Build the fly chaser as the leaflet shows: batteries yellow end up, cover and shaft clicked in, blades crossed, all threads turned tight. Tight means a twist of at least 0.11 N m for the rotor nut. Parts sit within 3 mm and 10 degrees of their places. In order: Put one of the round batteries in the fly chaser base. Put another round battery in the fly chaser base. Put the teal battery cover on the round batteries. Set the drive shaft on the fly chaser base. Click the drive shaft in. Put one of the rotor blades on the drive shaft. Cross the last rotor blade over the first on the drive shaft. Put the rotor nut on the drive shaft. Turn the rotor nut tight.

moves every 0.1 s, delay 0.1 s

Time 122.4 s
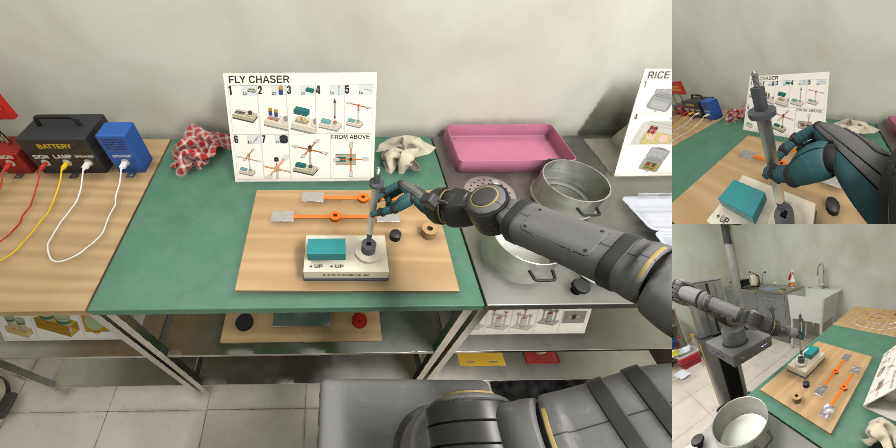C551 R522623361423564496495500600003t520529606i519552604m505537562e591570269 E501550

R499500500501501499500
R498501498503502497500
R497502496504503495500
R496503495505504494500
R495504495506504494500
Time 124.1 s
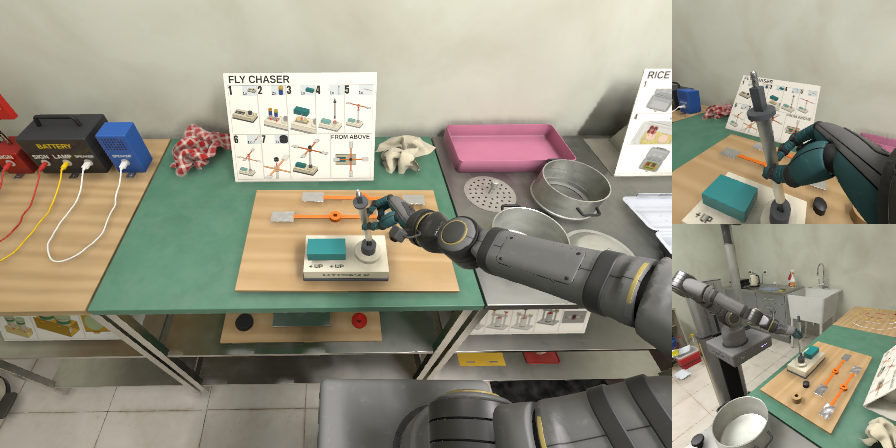C551 R518628356436575517506483598003t520529606i519552604m505537562e586563264 E501550

R506502506494500506500
R506502506494500506500
R506502506494500506500
R506502506494500505500
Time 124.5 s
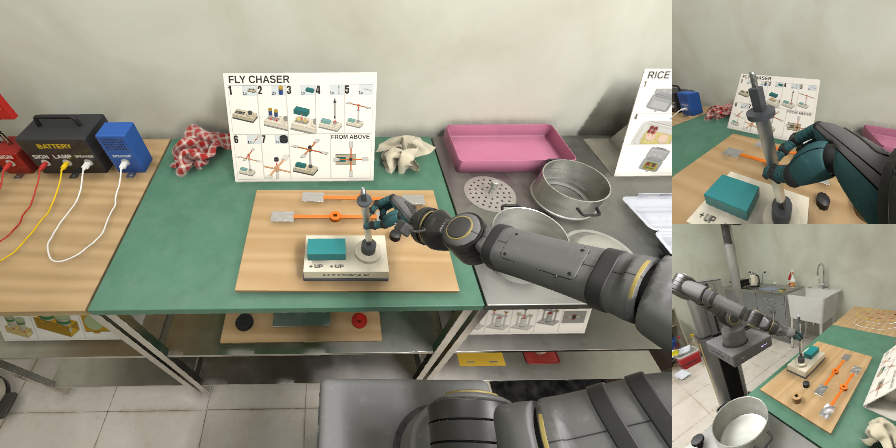C551 R520629358431571512507490599003t520529606i519552604m505537562e588565266 E501550

R506503506495500505500
R506503506495500505500
R505504505496500505500
R505504505496500504500
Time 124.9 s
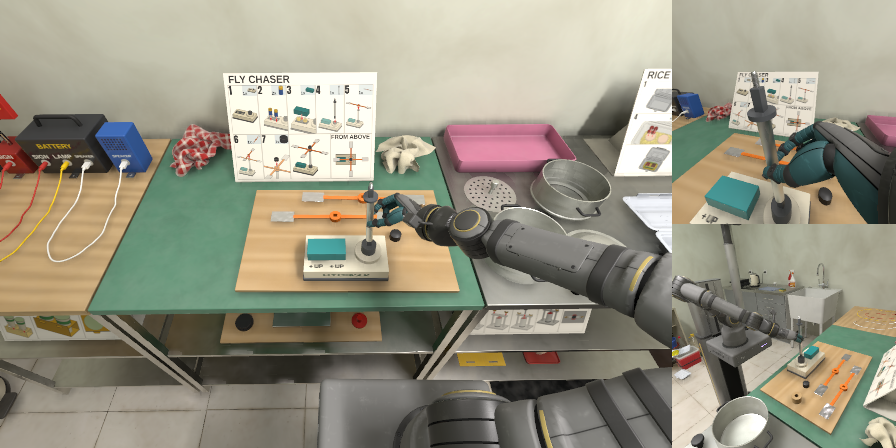C551 R522630360427568508507496600003t520529606i519552604m505537562e590568268 E501550

R504505505496500504500
R504506504496500503500
R502507503
R501507501
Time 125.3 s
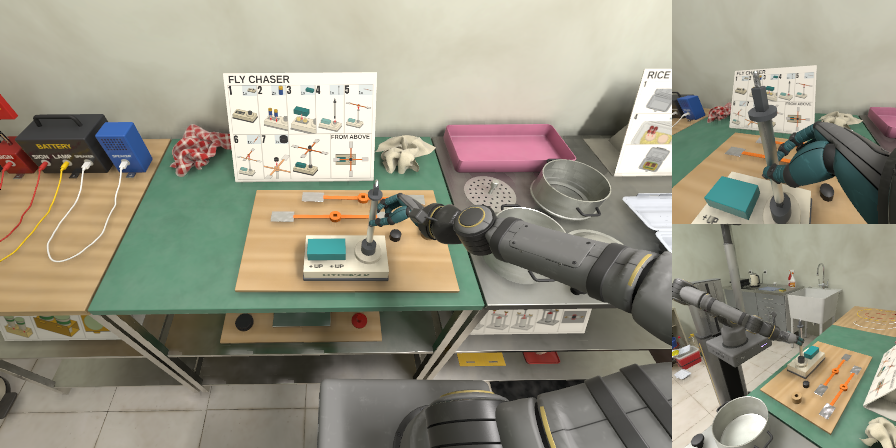C551 R523631361424565505507501600003t520529606i519552604m505537562e591570270 E501550

hold
hold
hold
hold
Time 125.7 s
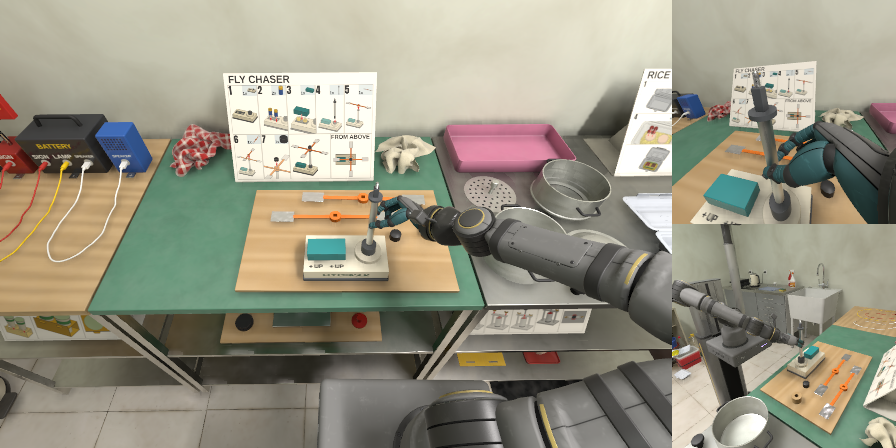C551 R523633361424565504507502600003t520529606i519552604m505537562e591570270 E501550

Rt499502499i499494498
R501499501t500501500i500499500
R501498501t501500500i500501500
Rt501500500i501502500
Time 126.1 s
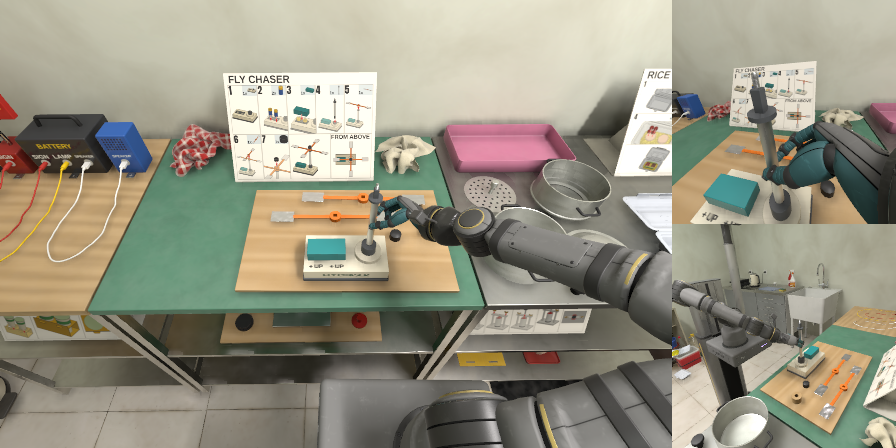C551 R523633361424565504507502600005t519527606i519552604m505537562e591570270 E501550

R500497501t501499499i501502500
R499495500t500498499i501502500
R499489501500499500500t498492499i499509501
R499482501501498500500t496485499i498516501
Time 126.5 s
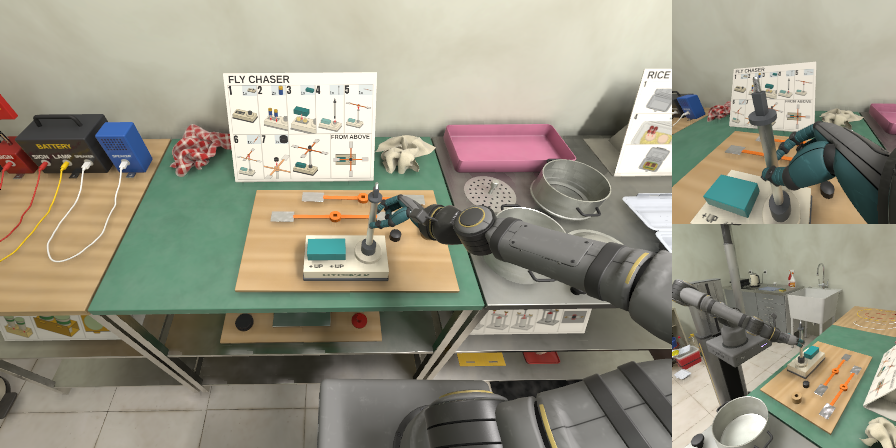C551 R523632361424565504507502600007t520526605i520555605m505537562e591569270 E501550

R499473501t495484499i496517501
R498467501501497500500t495490499i495511500
R497462501501497501500i496503500
R497461501501496500500i497499500
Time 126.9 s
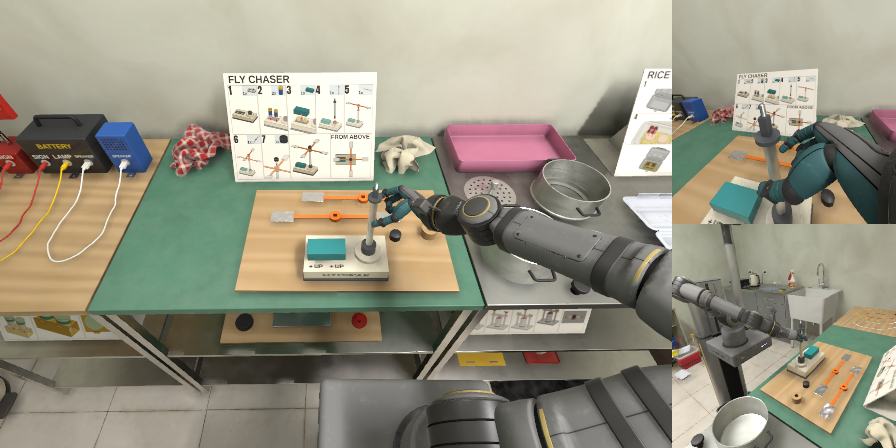C551 R522623361424565503505501600031t514511604i515572606m505537562e588565266 E501550

R498465501i498497500
R498471501500497500500i499497499
R499479501
R499486501i500499500
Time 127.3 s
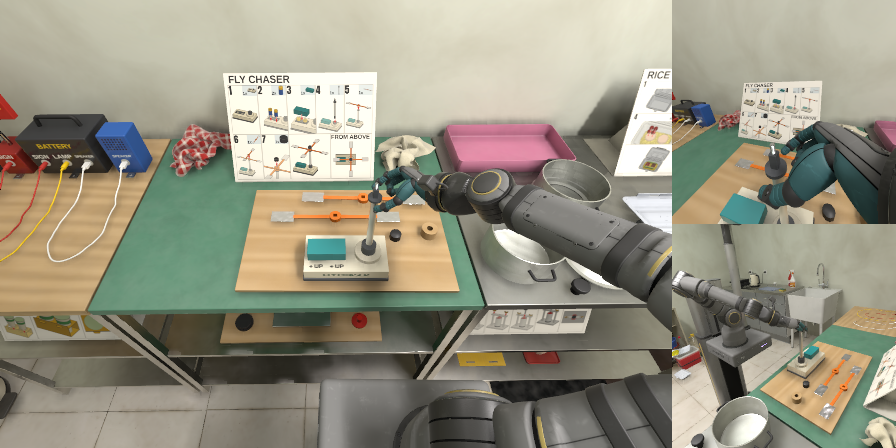C551 R521612361424565501501500600031t513510604i513569605m505537562e584562264 E501550

R500492501
hold
hold
hold
